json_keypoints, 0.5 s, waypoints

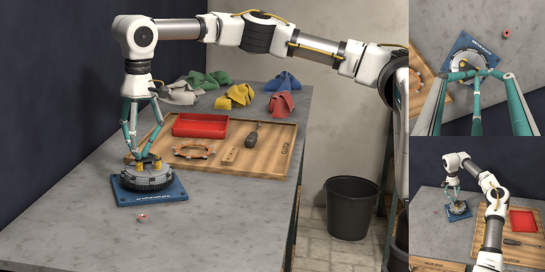R 677 28 105, 0 0 -100, 84 54 0, 5, tips 0 -8 199, 7 5 199, -8 5 199. Base. Camera 274 1241 609, 18 -92 -34, -98 -20 2
{"arm": {"points": [676.9, 27.6, 225.4, 666.2, 21.3, 105.4, 686.9, 34.7, 105.4], "thumb": [0.0, -8.4, 199.3], "index": [7.2, 4.6, 199.2], "middle": [-7.9, 4.8, 199.5]}, "base": [0.0, 0.0, 0.000]}

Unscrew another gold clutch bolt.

{"arm": {"points": [676.9, 28.7, 231.7, 663.9, 25.5, 111.8, 689.2, 31.9, 111.7], "thumb": [0.0, -9.8, 199.4], "index": [8.2, 5.2, 199.3], "middle": [-9.3, 5.5, 199.9]}, "base": [0.0, 0.9, 0.000]}
